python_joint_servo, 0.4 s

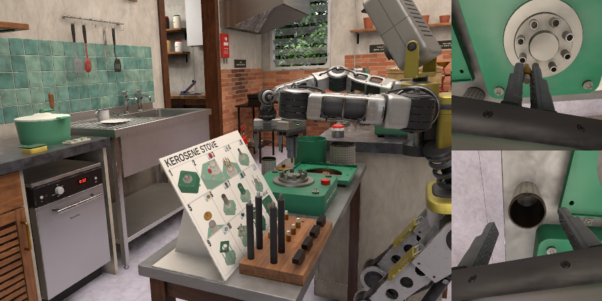R joints 107 13 -124 56 -59 77 107, 577 -130 895, -1 0 -100, -95 -30 1, 83. L joints 95 21 -90 96 95 -92 58, 426 39 915, 0 1 -100, 29 96 1, 11. Torso joints 334. Base. Camera 34 1324 1207, 44 -87 -20, -90 -44 -4
right.servo_j([1.864, 0.226, -2.157, 0.975, -1.031, 1.340, 1.862])
right.gripper.move(0.083)
left.servo_j([1.664, 0.368, -1.570, 1.679, 1.662, -1.604, 1.013])
left.gripper.move(0.011)
torso.move(0.334)
base.move(0.000, 0.000, 0.000)

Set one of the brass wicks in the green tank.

left.servo_j([1.639, 0.345, -1.583, 1.657, 1.633, -1.579, 1.012])
left.gripper.move(0.000)
